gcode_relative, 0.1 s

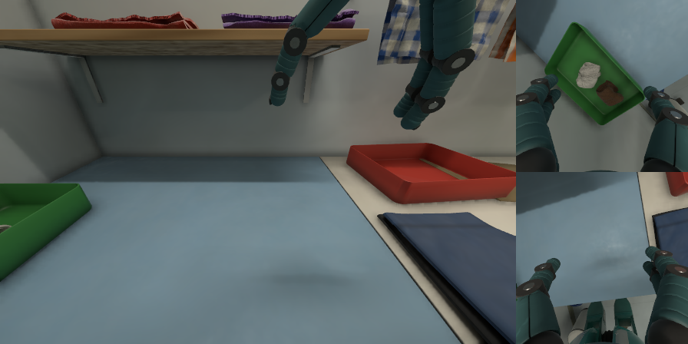R 396 -91 268, 36 4 -93, -16 -98 -10, 120, tips 0 -69 146, 12 68 147, -12 68 146. L 363 423 236, 23 10 -97, -73 -64 -24, 120, tips 0 69 145, 12 -68 147, -12 -68 147. Base. Head 0 29. Camera 199 0 289, 88 0 -48, 0 -100 0

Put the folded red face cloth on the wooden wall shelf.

T1 G91 G1 X-0.8 Y-0.7 Z-1.9 A0.0 B0.0 C0.0 S120.5
T2 G91 G1 X-0.4 Y0.2 Z-0.7 A0.0 B0.1 C-0.3 S119.7
